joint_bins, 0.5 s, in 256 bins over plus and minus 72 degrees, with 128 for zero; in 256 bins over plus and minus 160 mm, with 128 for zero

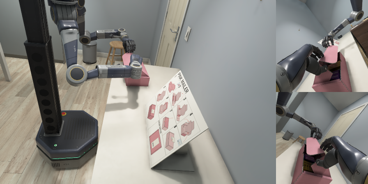R joints 66 42 -81 79 123 -69 -89, 464 -108 157, 12 68 -72, 12 71 69, 43, tips 15 17 124, 22 76 125, 4 75 125, -12 76 122, -28 79 109. L joints 56 24 -54 83 99 -81 -81, 460 92 158, 15 -68 -72, -15 70 -69, 35, tips 16 -24 124, 21 -73 125, 4 -76 125, -13 -71 121, -27 -73 110. Torso joints 631. Base. Camera 249 -1131 660, 22 80 -56, 97 -17 15

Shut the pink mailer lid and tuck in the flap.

131 128 124 132 127 132 130 112 128 128 128 128 128 128 128 129 127 128 128 128 128 128 128 130 126 127 131 124 129 130 118 127 134 128 128 124 129 128 127 129 128 123 128 128 123 128 127 128 128 128
